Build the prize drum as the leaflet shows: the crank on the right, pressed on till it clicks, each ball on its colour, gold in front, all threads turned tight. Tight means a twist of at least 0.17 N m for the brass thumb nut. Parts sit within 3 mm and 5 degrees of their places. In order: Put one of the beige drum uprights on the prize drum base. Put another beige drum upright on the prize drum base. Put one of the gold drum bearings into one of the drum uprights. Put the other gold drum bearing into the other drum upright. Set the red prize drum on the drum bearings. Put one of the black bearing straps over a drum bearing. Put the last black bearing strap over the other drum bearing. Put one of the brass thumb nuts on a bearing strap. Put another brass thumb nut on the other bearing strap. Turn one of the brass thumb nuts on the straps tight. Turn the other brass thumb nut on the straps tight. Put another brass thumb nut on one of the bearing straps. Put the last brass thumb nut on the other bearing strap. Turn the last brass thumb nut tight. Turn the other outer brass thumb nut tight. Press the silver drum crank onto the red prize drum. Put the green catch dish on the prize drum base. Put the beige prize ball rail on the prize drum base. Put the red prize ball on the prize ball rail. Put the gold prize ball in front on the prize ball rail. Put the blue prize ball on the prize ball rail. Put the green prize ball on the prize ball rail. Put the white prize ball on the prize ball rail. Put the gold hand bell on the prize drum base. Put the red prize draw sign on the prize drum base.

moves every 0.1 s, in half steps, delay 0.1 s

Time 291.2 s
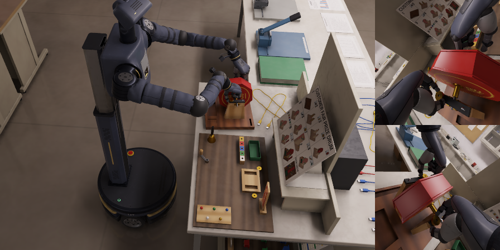C546 R563834630500600500589500546017t514525624i515569625m507544574r490540566l479539560e512769545 L578834667500600500426500568008t517470624i515436625m506457571r491460562l479461556e492797720

L501498497500564500500t497484495m500500497r499500497l500500498
L499498498498564501500
L499498498498546501500m500500497r500499497l500499498
L499498498500520500500
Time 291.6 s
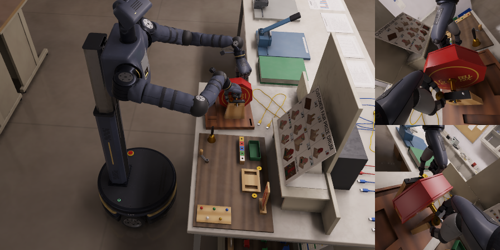C546 R563834630500600500589500546017t514525624i515569625m507544574r490540566l479539560e512769545 L578834667500600500465500594008t519469624i515437625m506456567r490460559l479460554e499794715

Lt495485495m500500497r500499498l500499498
L499498498
hold
Lt494485495m500499499r499498499l500499499
